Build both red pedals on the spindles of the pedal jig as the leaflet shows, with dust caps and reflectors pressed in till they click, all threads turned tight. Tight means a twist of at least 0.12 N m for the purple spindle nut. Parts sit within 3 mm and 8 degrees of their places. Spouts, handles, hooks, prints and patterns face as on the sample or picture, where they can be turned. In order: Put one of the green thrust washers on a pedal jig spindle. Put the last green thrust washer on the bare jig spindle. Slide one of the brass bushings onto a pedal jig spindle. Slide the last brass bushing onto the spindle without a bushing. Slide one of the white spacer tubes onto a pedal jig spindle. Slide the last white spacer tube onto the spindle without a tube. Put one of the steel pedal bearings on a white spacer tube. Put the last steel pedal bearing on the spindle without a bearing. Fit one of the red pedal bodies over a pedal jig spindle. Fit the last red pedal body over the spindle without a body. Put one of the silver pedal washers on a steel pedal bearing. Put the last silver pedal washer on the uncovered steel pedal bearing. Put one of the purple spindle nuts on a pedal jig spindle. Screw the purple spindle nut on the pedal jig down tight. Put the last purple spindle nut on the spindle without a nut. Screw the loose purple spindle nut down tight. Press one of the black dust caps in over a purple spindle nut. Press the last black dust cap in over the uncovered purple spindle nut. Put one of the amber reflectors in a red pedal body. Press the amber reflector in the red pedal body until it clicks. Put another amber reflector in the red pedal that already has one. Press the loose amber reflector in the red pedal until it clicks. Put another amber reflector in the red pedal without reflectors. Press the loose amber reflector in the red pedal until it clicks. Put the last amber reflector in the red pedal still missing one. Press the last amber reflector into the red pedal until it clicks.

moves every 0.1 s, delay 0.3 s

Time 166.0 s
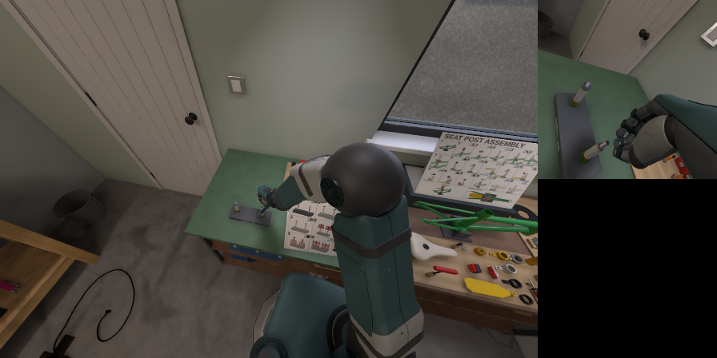C552 R494675354498600504457496590009t515535624i524560625m506558625e529547289 E525552

hold
hold
R496504498500499500500
R492508496500498500500
R493510497
R498511499
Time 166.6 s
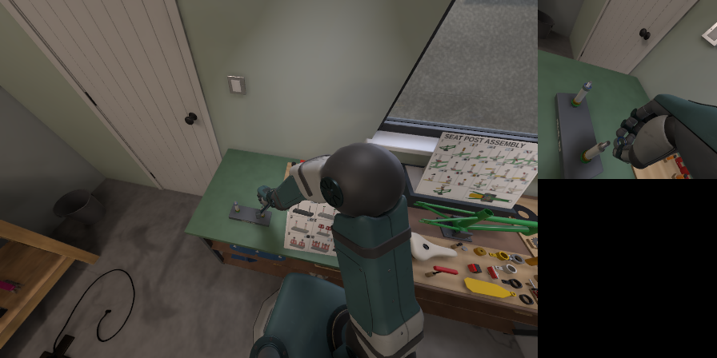C552 R493675354498600503457496590009t515535624i524560625m506558625e529547288 E525552

R500510500
R500509500
R500507499
R500504499
R500502499
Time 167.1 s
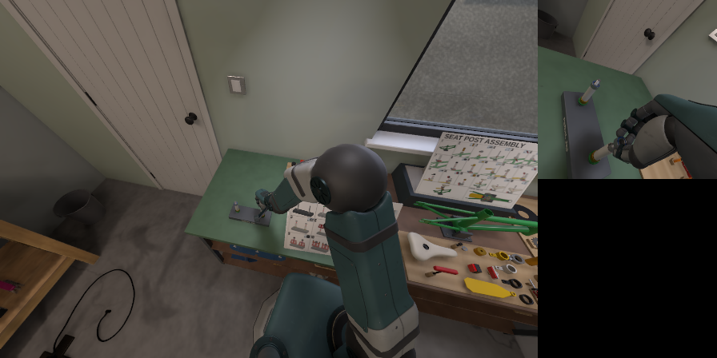C552 R491681353498600503455497589009t515535624i524560625m506558625e526551292 E525552

R500501500
R500501501
hold
R500501500
hold
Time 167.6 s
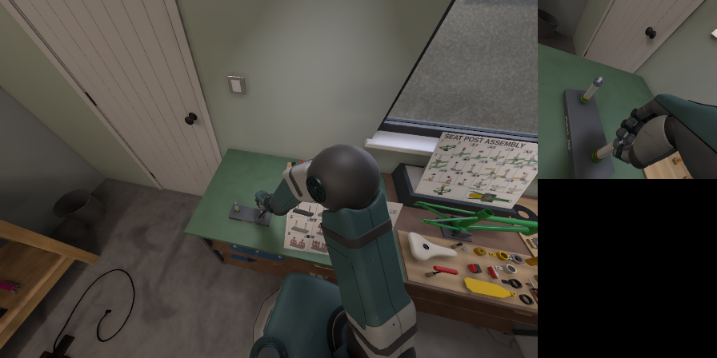C552 R491683353498600503455496589009t515535624i524560625m506558625e526552293 E525552

hold
hold
R500503500
R500505500
hold
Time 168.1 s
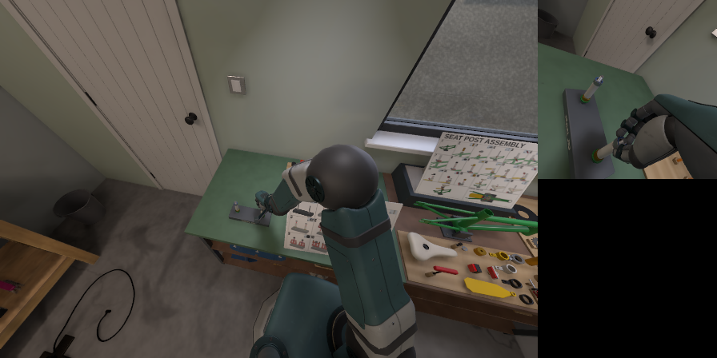C552 R491683353498600503455496589009t515535624i524559625m506558625e525552293 E525552

hold
hold
Rt501507498i499496499m500497499
Rt500499500i500499500m500499500
Rt500498500i500502500m500502500
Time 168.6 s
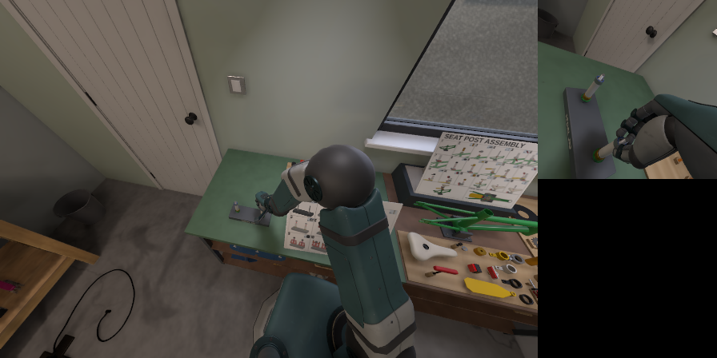C552 R491684353498600503455496589009t515535624i524559625m506558625e525553294 E525552

Rt500496500i500504500m500504500
Rt500492500i500509500m500510500
Ri500509500m500510500
Rt500495500i500505500m500506500
Rt500499500i499501500
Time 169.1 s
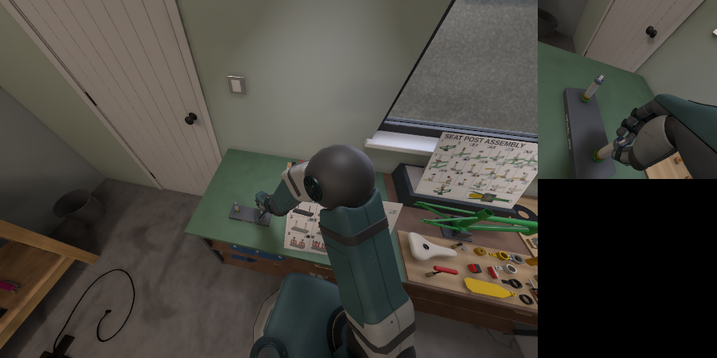C552 R491685353498600503455496589016t515531625i524562626m506561625e525553294 E525552

hold
hold
Ri500499500
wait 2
R500491500t500493500i500507500m500507500
R501482500
R503477504499501500500
R506478511499502499500
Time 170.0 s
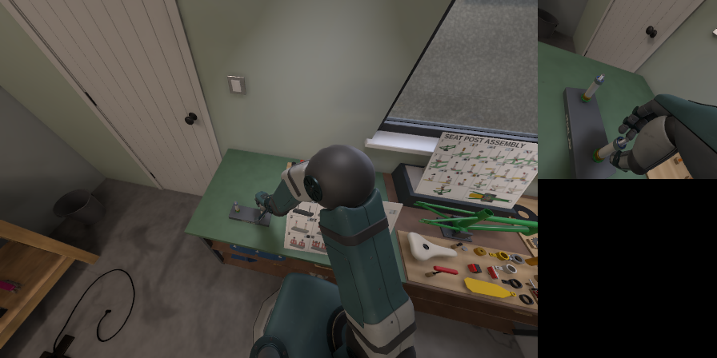C552 R491684353498600503455497589028t515525625i524568626m506569625e525553294 E525552

R511483525498504499500
R517488537498506498500
R523492543497507498500
R526494545498507498500
R528497544499507499500
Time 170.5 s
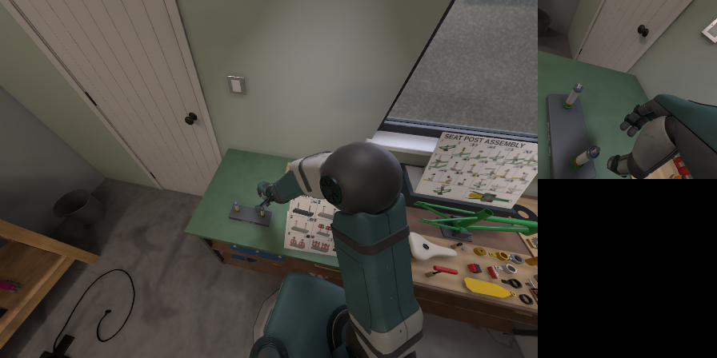C552 R494674361499600501459499591042t515519625i524575626m506576625e530548290 E525552

R531500543499508499500
R534504541500508500500
R535507539501508500500
R536509538501508500500
R536509537501508500500
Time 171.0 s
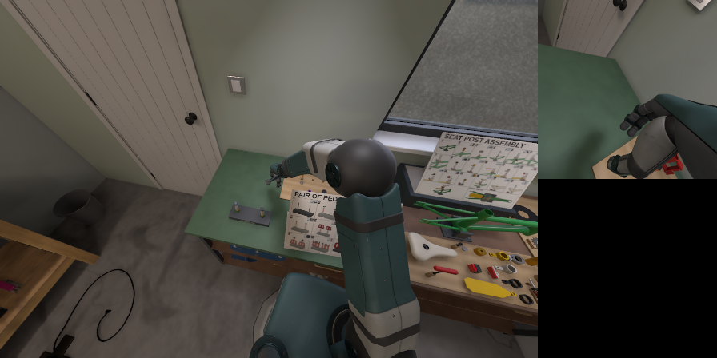C552 R509672385502600497473504596042t515519625i524575626m506576625e535554299 E525552

R536510537501507500500
R536510537501507500500
R536510536502507500500
R537510536502507500500
R537510536501506500500
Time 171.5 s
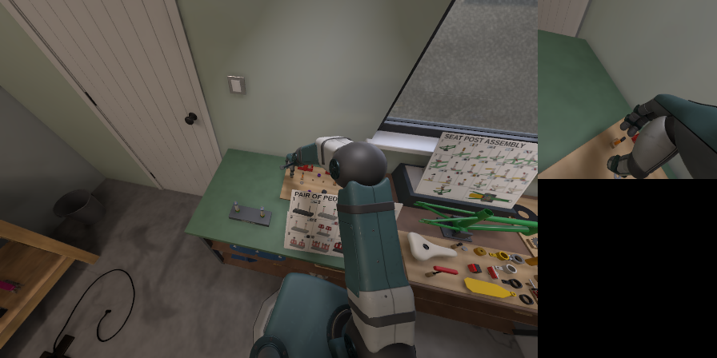C552 R527677406501600497487503599042t515519625i524575626m506576625e542566311 E525552

R536511536501506500500
R534511535502505500500
R533510533502505500500
R526507526502504500500
R518505518501503500500
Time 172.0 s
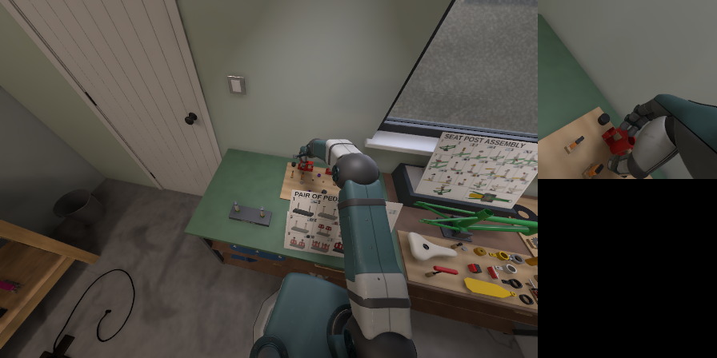C552 R546683426500600498499502600042t515519625i524575626m506576625e550583321 E525552

R510502509
hold
hold
hold
hold
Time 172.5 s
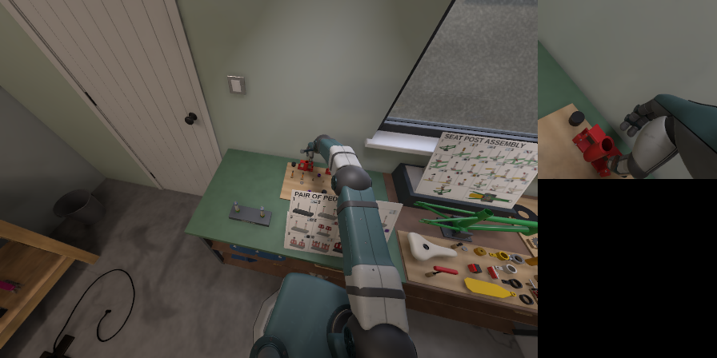C552 R556686436500600499505501600042t515519625i524575626m506576625e555600326 E525552

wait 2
R496508500501499500500
R492516500
R493517500500499500500
R497513501
R499513500
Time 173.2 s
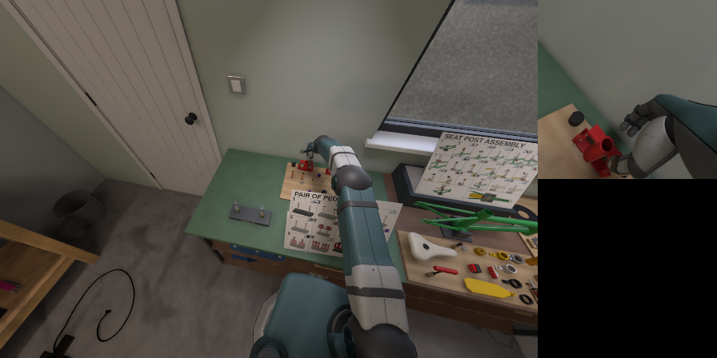C552 R556687437500600500504500600042t515519625i524575626m506576625e555600326 E525552

R500512500
R500512500
R500510500
R500506500
hold
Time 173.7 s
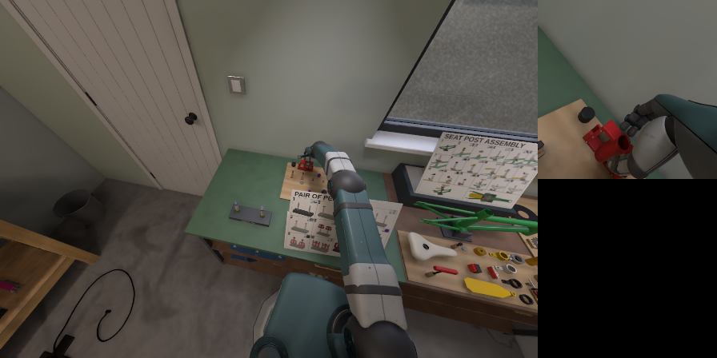C552 R554695437500600500503500600042t515519625i524575626m506576625e554606327 E525552

hold
hold
Rt500508500i500494500m500495500
hold
Ri500494500m500495500
Rt500506500i500494500m500495500
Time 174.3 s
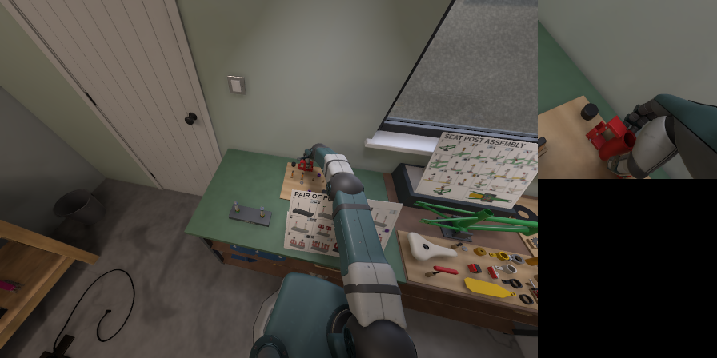C552 R554698437500600500503500600042t515519625i524575626m506576625e554609327 E525552

Rt500505500i500494500m500495500
Rt500505500i500494500m500495500
Rt500500499i500499500m500495500
Rm500495500
Rt501507498i500495498m500499499
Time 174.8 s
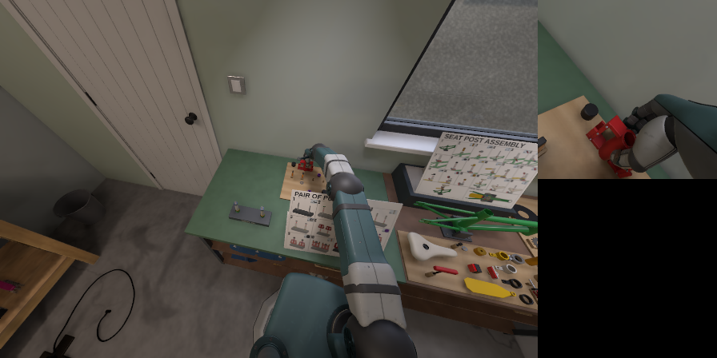C552 R554698437500600500503500600024t515528625i524566626m506567625e554609327 E525552

Rt501515497i499492498m500497498
Rt502519496i499491498m500496498
Rt502516496m500494498
hold
hold
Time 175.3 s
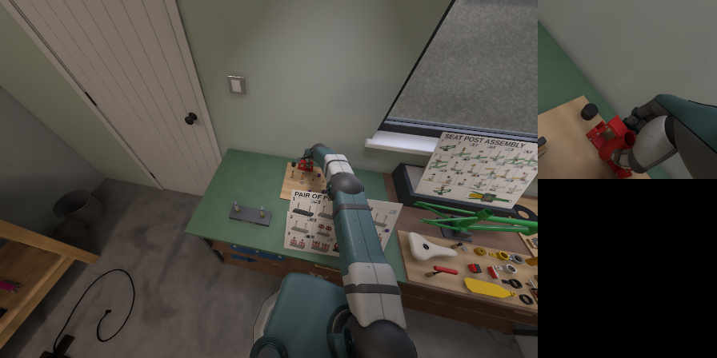C552 R554698437500600500503500600020t515529624i524564626m506565625e554609327 E525552

R500491500i498491497
R500482500
R498478498t502516495i498490497m500493497
R495477495500499500500t502517495
R484478489500497500500t502519494i498489497m500492497
R473481482500496500500t502520493i498488496m500491496
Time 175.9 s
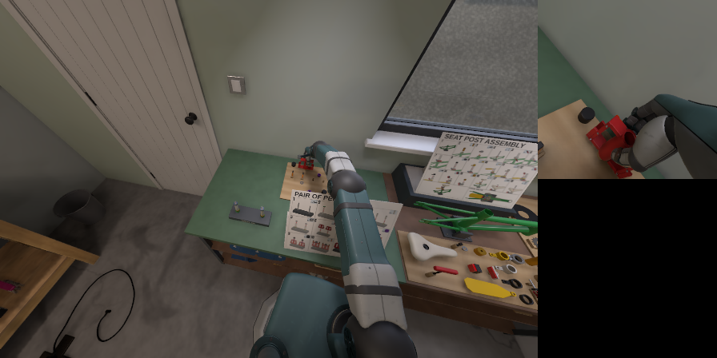C552 R554693437500600500503500600020t515530625i524564626m506565625e554605327 E525552

R465481476500495500500
R462481472499494500500
R460483471499493500500
R459485470500493500500
R459486469500493500500
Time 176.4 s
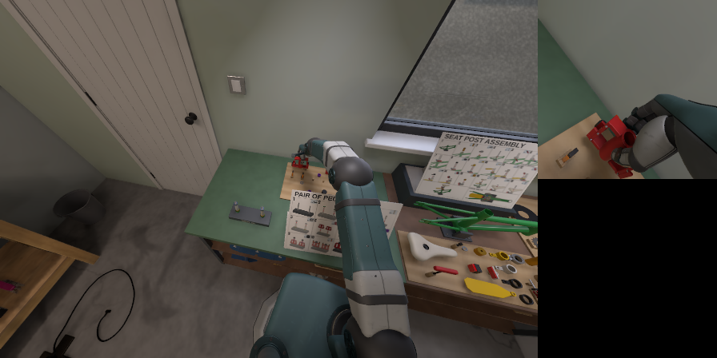C552 R541682427500600501496499600019t515530624i524564626m506565625e550587323 E525552

R459487468499493500500
R459488468499492500500
R459489468499492500500
R459489467499492500500
R459489467500492500500
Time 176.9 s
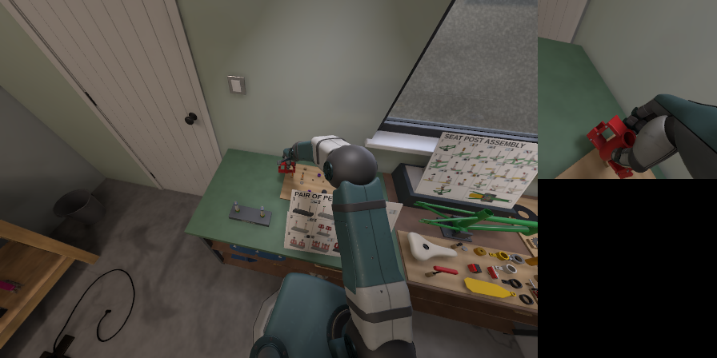C552 R520674410500600501483499598019t515530624i524564626m506565625e541570314 E525552

R459490467500492501500
R459490467499492501500
R459490467499492500500
R459490467499491500500
R459490467499491500500
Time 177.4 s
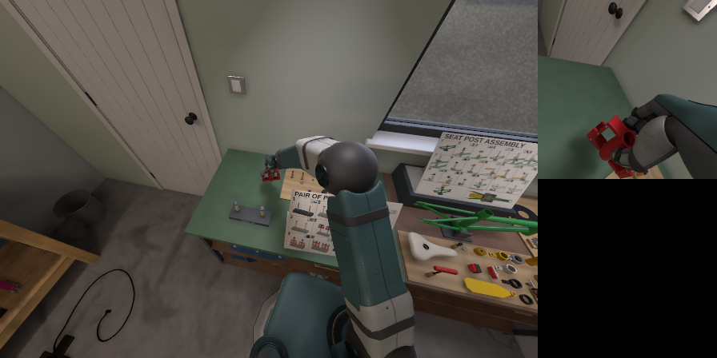C552 R498669392500600501468499595019t515530624i524564626m506565625e532559303 E525552

R459490467499491500500
R460490467500491501500
R463491469500492501500
R470493475499493500500
R478494483499495500500
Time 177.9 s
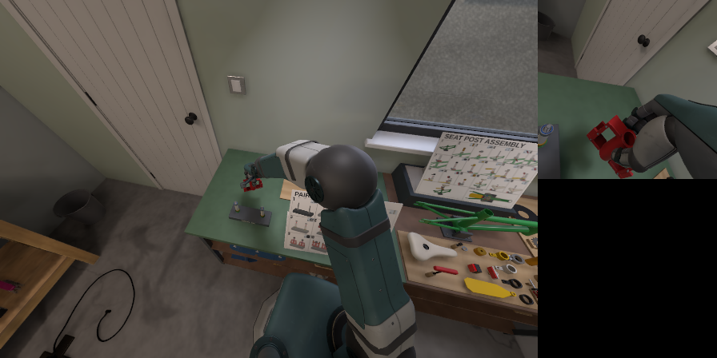C552 R477663374500600500452500588019t515530624i524564626m506565625e525552293 E525552

R488497491
hold
hold
hold
hold
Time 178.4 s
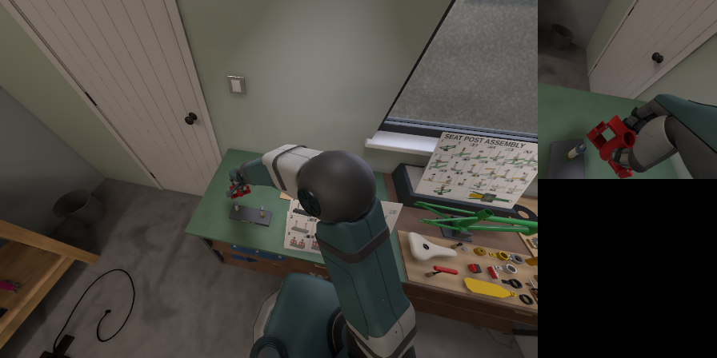C552 R465661364500600500444500583019t515530624i524564626m506565625e521550287 E525552

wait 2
R496504497500500501500
R491509493
R489512491500499501500
R488512491500499502500
R491512493
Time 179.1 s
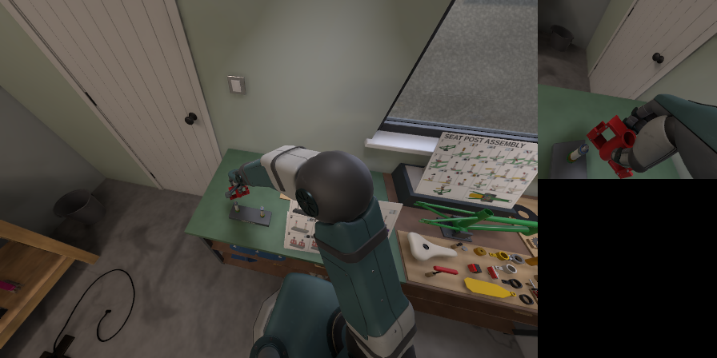C552 R464662363499600500444500583019t515530624i524564626m506565625e521550288 E525552

R494512495499500501500
R496512497
R499511499
R500508499
R500504499
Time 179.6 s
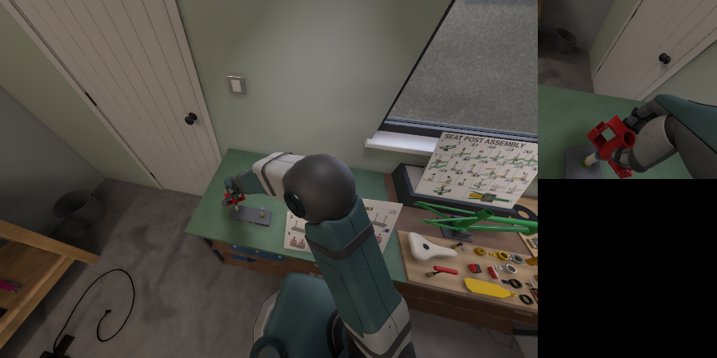C552 R459669360497600499444500583019t515530624i524564626m506565625e517553289 E525552

R501502499t503520493i498488496m499492497
R501501500
R500500501
hold
R499499500
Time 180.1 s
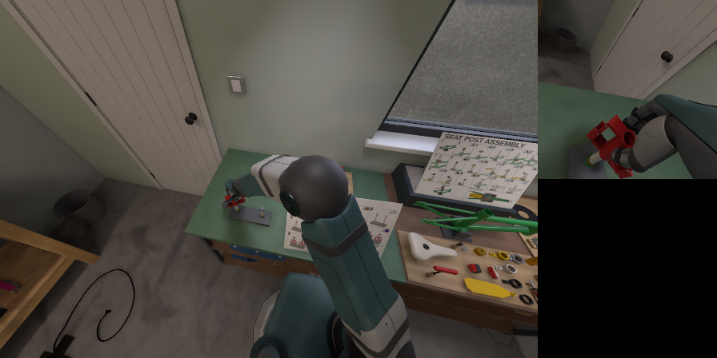C552 R459672359497600499444500583019t515530624i524564626m506565625e516555291 E525552

hold
R500500499
R501500499
R501501499
R501501500
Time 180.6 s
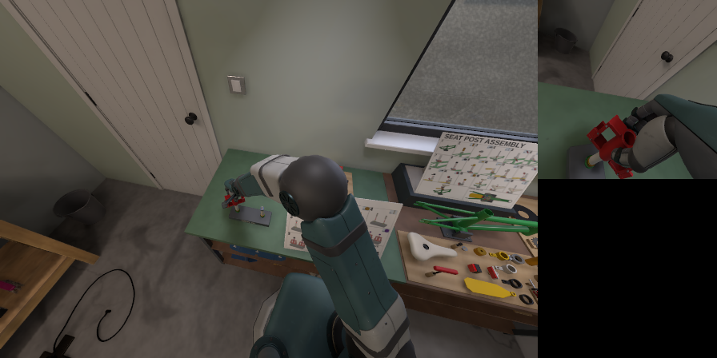C552 R459672360497600499444499583019t515530624i524564626m506564625e515555291 E525552

hold
R500499501
hold
hold
R500509500
R500517500
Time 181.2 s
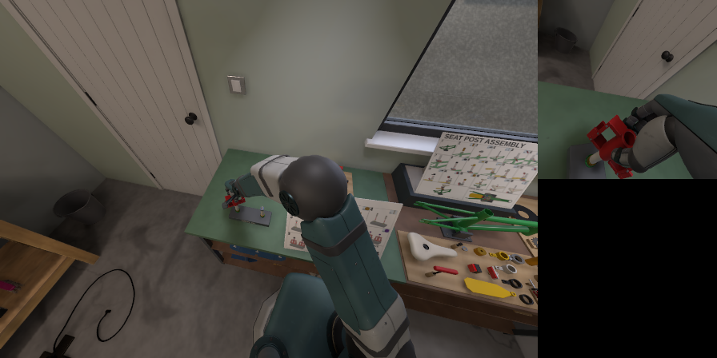C552 R459673360497600499444499583019t515530624i524564626m506564625e515555291 E525552

R500521500
R501522499
R501520499
R500517500
R500512500
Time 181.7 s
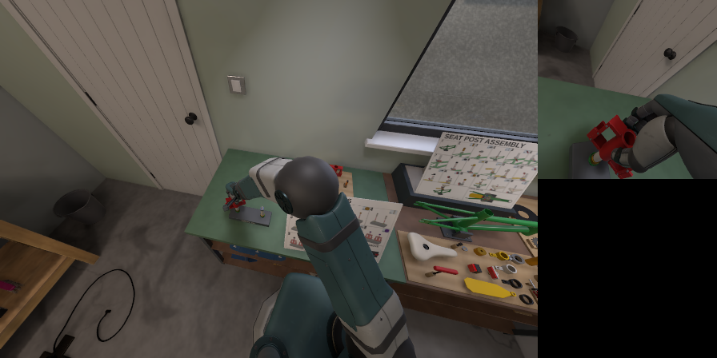C552 R459679360497600498444500583019t515530624i524564626m506564625e513559293 E525552

R500505499
R501502499
R501501501
hold
R500499501
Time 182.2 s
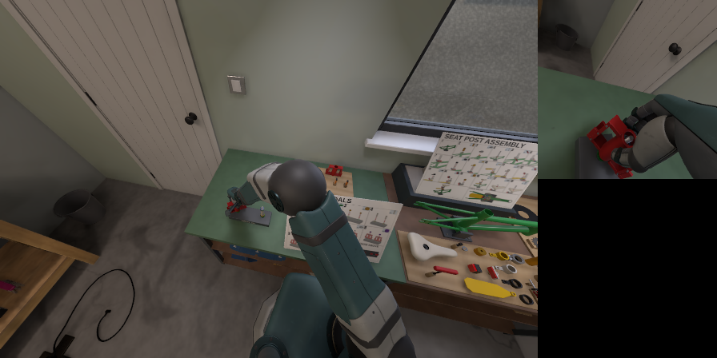C552 R459687359497600499444500583019t515530624i524564626m506564625e511564296 E525552

R499499500
R499499499
hold
R501500499
hold
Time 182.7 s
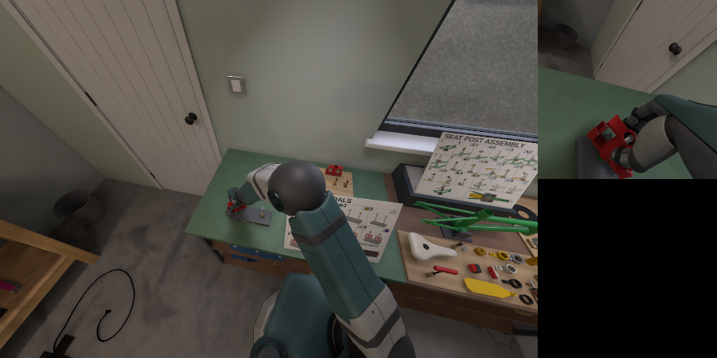C552 R459687360497600499444500583019t515530624i524564626m506564625e511564297 E525552

R500501500
Rt502520494i498487496
hold
hold
R501503500
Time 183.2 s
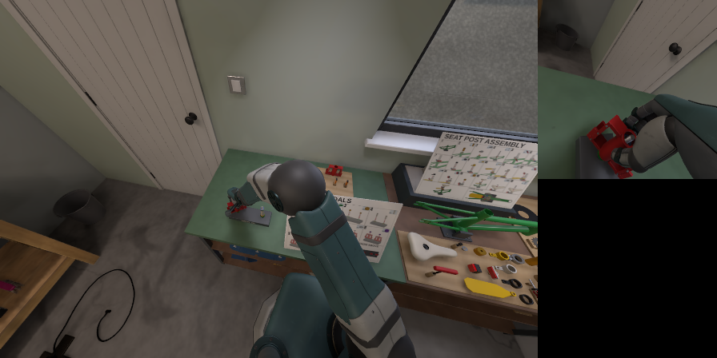C552 R459688360497600499444499583019t515530624i524564626m506564625e511564297 E525552

R501506500
R500504500
R500501500
hold
hold
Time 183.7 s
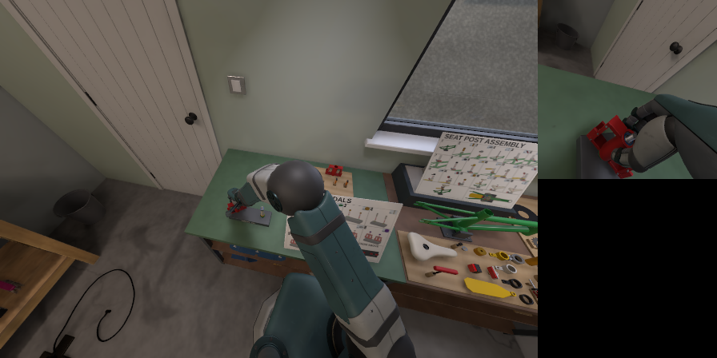C552 R459689360497600499444500583019t515530624i525563626m506564625e510565297 E525552

Rt501510497i498494498m500496499
Rt499500500i500499500m500499500
Rt500498500i500502500m500502500
Rt500496500i500504500m500504500
Rt501492500i500510500m500510500
Rt501491499
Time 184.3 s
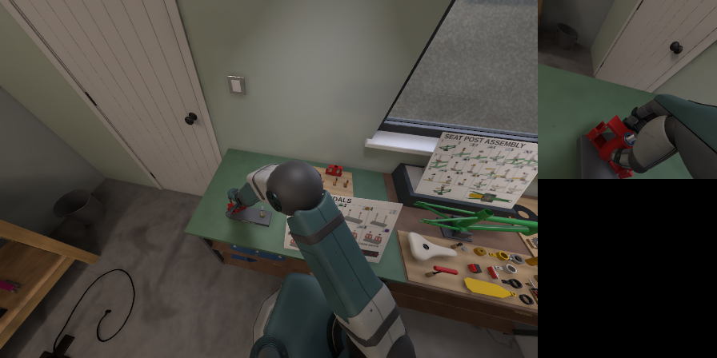C552 R459689360497600499444499583021t514528625i525564626m506565625e510565298 E525552

Rt501495500i500506500m501504500
Ri499501500
hold
hold
hold
hold
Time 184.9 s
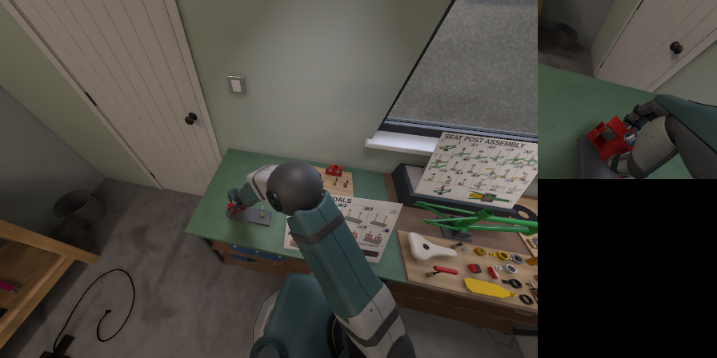C552 R459689360497600499444499583039t515520624i524574626m506573625e510565298 E525552

R500490500t500498500i500502500m500502501
R500480500
R501475500m500502500
R503475501
R512479506500502500500
R523486513500505500500
R535493520499507499500
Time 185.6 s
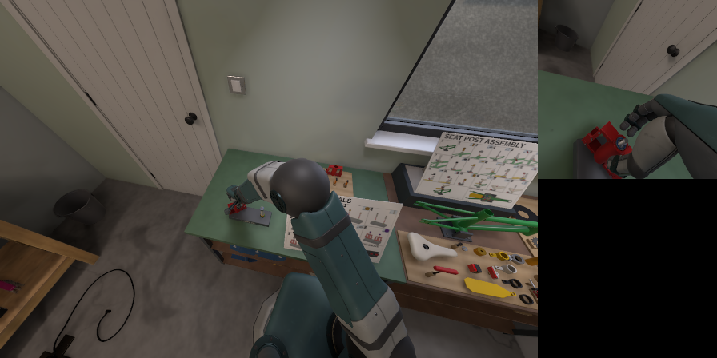C552 R459682360497600499444499583042t515518625i524575626m507575626e512561295 E525552

R543498524499508499500
R547500526500509499500
R549501526500509499500
R550501526500510499500
R551502526500510499500
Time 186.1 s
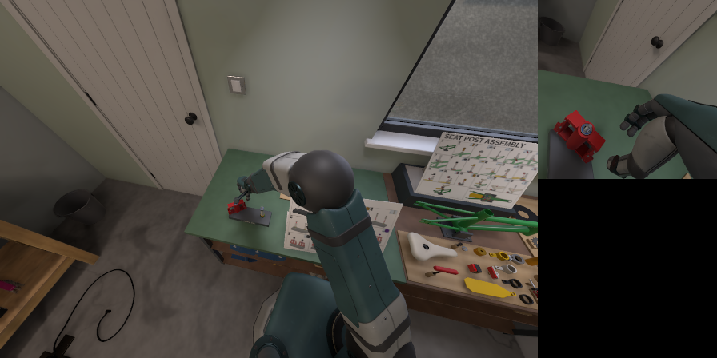C552 R473676368498600498452500588042t515518625i524575626m507575625e520556295 E525552

R551503524500509499500
R551503523500509499500
R552503523500510499500
R552503523500510499500
R551504522500509499500
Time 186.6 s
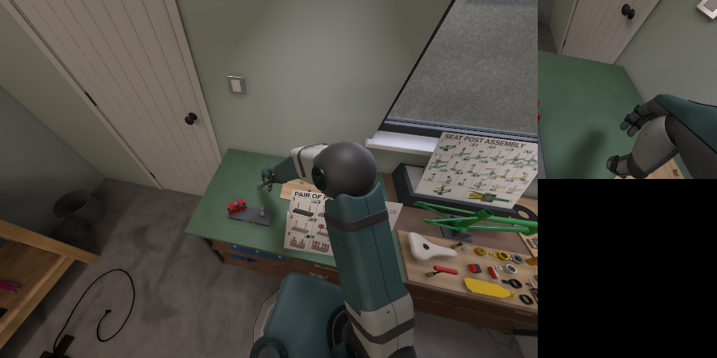C552 R499677382499600498469501595042t515518625i524575626m507575625e531557301 E525552

R551505521501509499500
R552504521501509500500
R552504522501509500500
R551504522501509500500
R552505521500509499500
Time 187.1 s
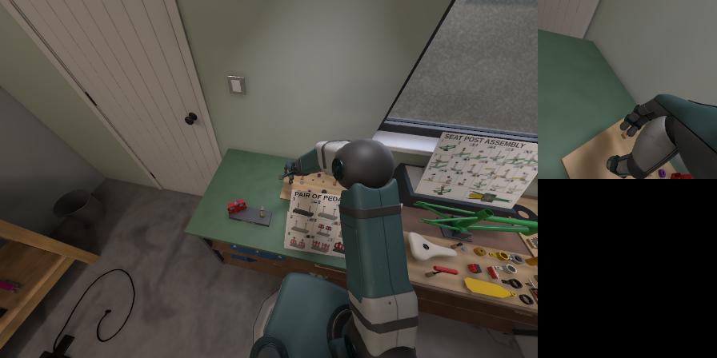C552 R526679394500600498487502599042t515518625i524575626m507575625e542561307 E525552

R551505521501508499500
R551505521501508500500
R551504522501508500500
R551504522500508500500
R551505522500507500500
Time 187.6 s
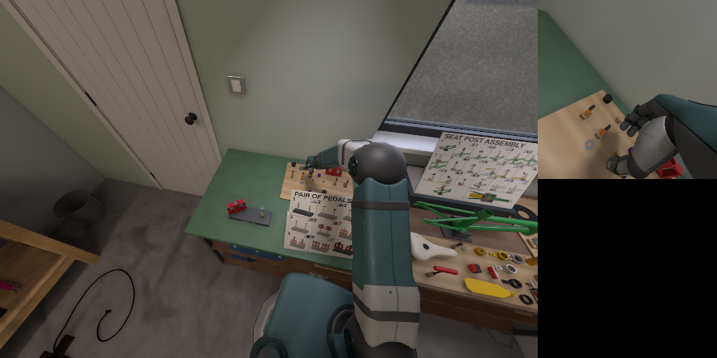C552 R554682406500600499504501600042t515518625i524575626m507575625e554569313 E525552

R550505521501507499500
R549505521501507499500
R547504520501506500500
R538503516501505500500
R526502511501503500500
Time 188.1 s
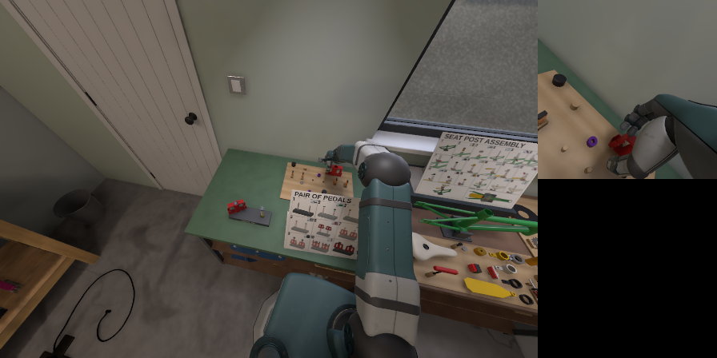C552 R581684419500600499519501598042t515518625i524575626m507575625e566581319 E525552

R514501505
hold
hold
R500500500500500500500
R500500500
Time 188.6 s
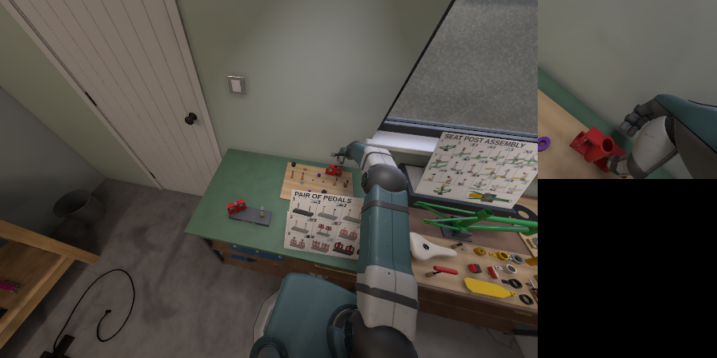C552 R598686427500600500526500596042t515518625i524575626m507575625e573594322 E525552

hold
hold
R495508501500499500500
R492516502
R494517502500499500500
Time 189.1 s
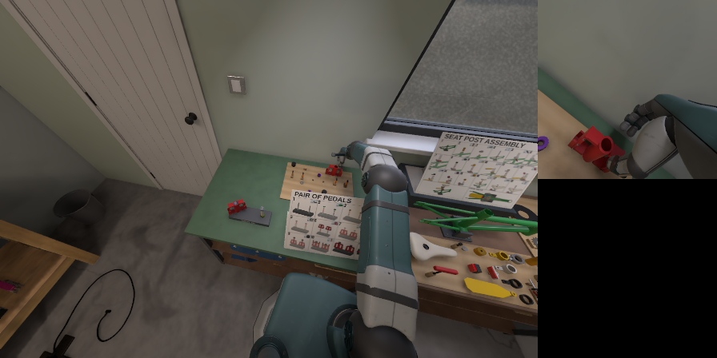C552 R598686427500600500526500596042t515518625i524575626m507575625e573594322 E525552

R497513501
R499512500
R500512500
R500512500
R500510500
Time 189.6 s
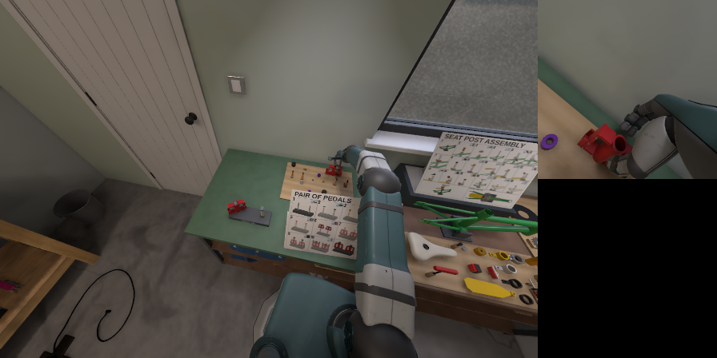C552 R595693428500600500525500597042t515518625i524575626m507575625e572598323 E525552

R500506500
hold
hold
hold
Rt500506500i500494500m500495500
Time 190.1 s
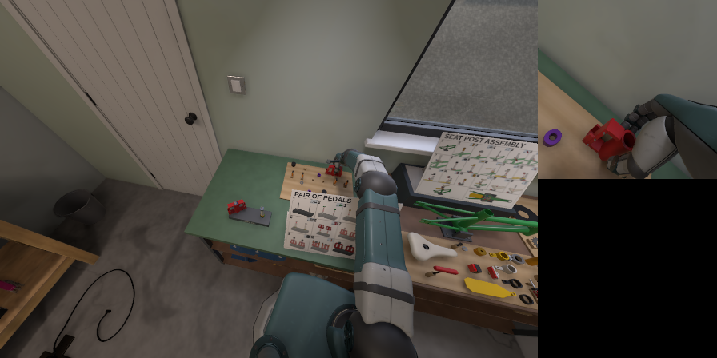C552 R595698428500600500525500597042t515518625i524575626m507575625e573602324 E525552

hold
Rt500506500i500494500m500495500
Rt500505500i500493500m500495500
Rt500504500i500493500m500495500
Rt500504500i500493500m500495500
Rt500505500i500493500m500495500
Rt499500500i500499499m500495500
